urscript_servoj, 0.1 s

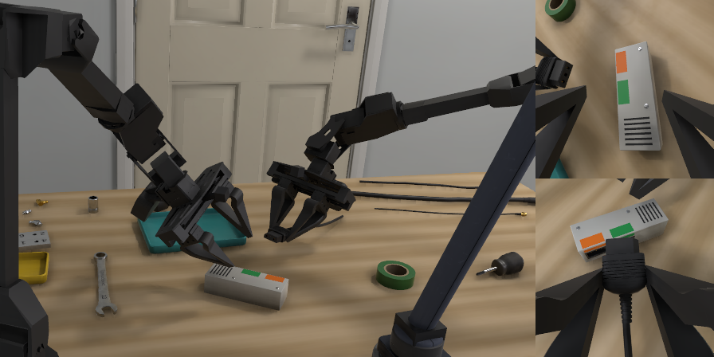R joints 51 37 76 50 59 86, 307 45 73, -35 62 -71, 86 51 2, 30. L joints 39 5 123 54 50 39, 265 141 81, -22 -62 -75, -64 67 -37, 60. Camera -527 455 535, 85 -38 -37, -38 -92 8
servoj([0.8867, 0.6388, 1.3314, 0.8773, 1.0350, 1.4936]) # right
rq_move(140) # right
servoj([0.6796, 0.0905, 2.1550, 0.9466, 0.8714, 0.6893]) # left
rq_move(21) # left

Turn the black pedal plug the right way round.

servoj([0.9144, 0.5738, 1.4527, 0.9810, 0.9074, 1.4879]) # right
rq_move(178) # right
servoj([0.6923, 0.0068, 2.2633, 1.1224, 0.7558, 0.3808]) # left
rq_move(22) # left
